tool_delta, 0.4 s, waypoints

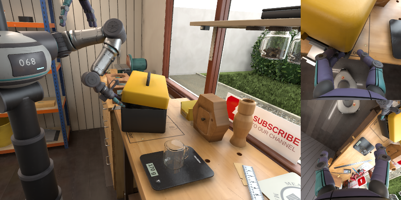R -183 -5 511, 0 100 0, 46 0 89, 83, tips 0 -50 96, 8 49 97, -8 49 97. L -114 317 743, 67 70 25, 36 0 -93, 25, tips 0 17 96, 8 -21 97, -8 -16 97. Camera 462, 1 37 93, 100 -3 0

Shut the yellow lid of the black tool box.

R500500500 L481495494501499501497t500500500i500506500m500500500
